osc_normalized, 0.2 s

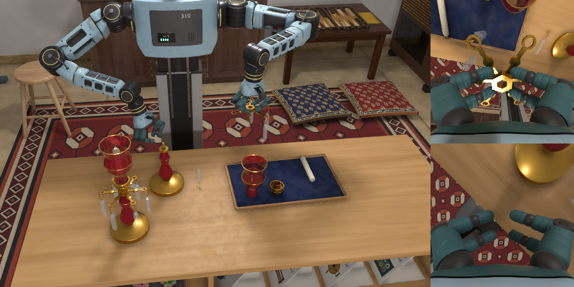R 335 -111 86, 17 33 -93, 73 -68 -11, 20, tips 19 -18 109, 19 18 109, -19 18 109, -19 -18 109. L 421 244 263, 1 -4 -100, 25 -97 4, 21, tips 19 18 109, 19 -19 108, -19 -18 109, -19 18 109. Base. Camera 1660 -7 1118, -78 8 -62, 10 100 1

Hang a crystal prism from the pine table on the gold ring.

[0.302, -0.171, 0.006, -0.145, 0.048, 0.086, 0.64, 0.000, 0.000, 0.000, 0.000, 0.000, 0.000, 0.000, 0.000, 0.000, 0.000, 0.000, 0.000, -0.018, 0.022, 0.002, -0.002, -0.005, -0.030, 0.89, 0.000, 0.000, 0.000, 0.000, 0.000, 0.000, 0.000, 0.000, 0.000, 0.000, 0.000, 0.000, 0.000, 0.000, 0.000]
